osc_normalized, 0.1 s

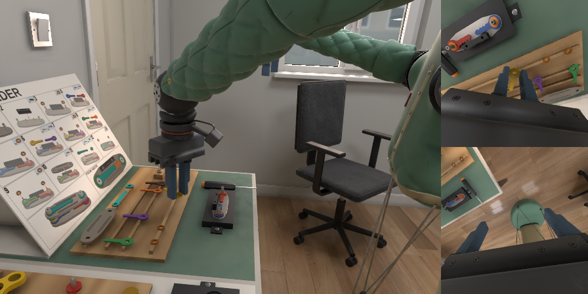R 536 84 1115, 0 0 -100, 0 -100 0, 110. L 638 452 885, 0 0 -100, 38 92 0, 21. Base. Camera 359 993 1190, 31 -89 -32, -94 -34 4

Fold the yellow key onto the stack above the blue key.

[0.000, 0.000, 0.000, 0.000, 0.000, 0.000, -1.00, -0.107, -0.026, -0.006, -0.001, -0.003, -0.292, 1.00, 0.000, 0.000, 0.000]
